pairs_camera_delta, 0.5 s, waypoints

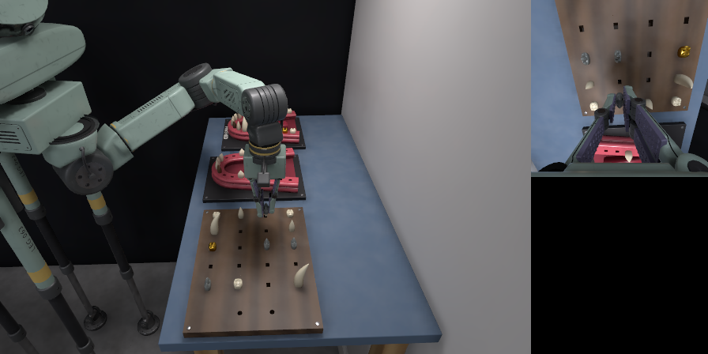R 1 64 785, 2 80 60, -100 -1 5, 12. Camera 584, -1 -80 -59

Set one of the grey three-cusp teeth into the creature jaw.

position x=+3 y=-92 z=+76 rotation rx=+0.5 ry=+25.7 rz=+18.8 grip=-12
